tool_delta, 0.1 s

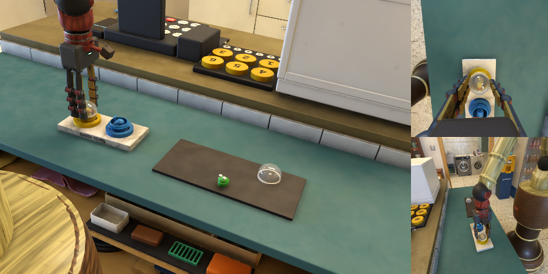R -276 502 883, 1 100 1, 33 -1 94, 52. Camera 568, 4 55 84, 100 -8 0

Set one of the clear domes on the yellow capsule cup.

R500500503500500500498
